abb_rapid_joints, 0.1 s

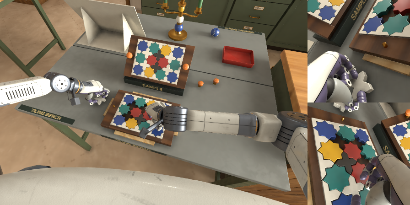R joints 54 24 -92 115 21 -68 60, 401 54 31, 0 0 -100, 77 63 0, 18, tips 17 23 106, 17 70 108, 6 43 73, -10 41 63, -22 39 57. L joints 53 71 -85 98 92 -27 -28, 490 333 8, 0 0 -100, -72 70 0, 14, tips 17 -26 107, 17 -66 108, 6 -44 70, -10 -41 62, -21 -40 56. Torso joints 752. Head 8 57. Camera 119 11 630, 53 8 -84, 15 -99 0
T_ROB_R: MoveAbsJ [53.6,24.0,-92.3,115.2,21.4,-67.8,59.5], vmax, fine, tool0;
T_ROB_R: g_MoveTo 18.3;
T_ROB_R: Set_thumb [16.8,23.3,106.4];
T_ROB_R: Set_index [16.9,70.1,107.5];
T_ROB_R: Set_middle [6.3,43.3,72.7];
T_ROB_R: Set_ring [-9.9,40.5,63.0];
T_ROB_R: Set_little [-21.7,39.4,57.3];
T_ROB_L: MoveAbsJ [53.0,71.3,-84.9,97.7,91.8,-27.1,-27.9], vmax, fine, tool0;
T_ROB_L: g_MoveTo 14.4;
T_ROB_L: Set_thumb [17.3,-25.6,106.8];
T_ROB_L: Set_index [17.2,-66.3,108.0];
T_ROB_L: Set_middle [6.3,-43.7,69.6];
T_ROB_L: Set_ring [-10.1,-40.6,61.6];
T_ROB_L: Set_little [-20.9,-39.5,55.8];
Set_torso [752.2];
Set_head [8.5,57.3];

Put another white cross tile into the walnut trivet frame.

T_ROB_R: MoveAbsJ [54.6,27.8,-91.0,119.2,22.7,-69.1,59.8], vmax, fine, tool0;
T_ROB_R: g_MoveTo 18.5;
T_ROB_R: Set_thumb [17.0,23.7,106.0];
T_ROB_R: Set_index [16.3,70.1,107.4];
T_ROB_R: Set_middle [6.3,43.2,73.4];
T_ROB_R: Set_ring [-10.0,40.6,65.1];
T_ROB_R: Set_little [-21.6,39.3,59.1];
T_ROB_L: MoveAbsJ [57.5,72.8,-86.8,101.6,89.6,-29.4,-23.6], vmax, fine, tool0;
T_ROB_L: g_MoveTo 0.4;
T_ROB_L: Set_thumb [17.3,-34.6,102.8];
T_ROB_L: Set_index [19.6,-55.6,103.5];
T_ROB_L: Set_middle [6.3,-43.7,66.6];
T_ROB_L: Set_ring [-10.1,-40.6,58.6];
T_ROB_L: Set_little [-20.9,-39.5,53.8];
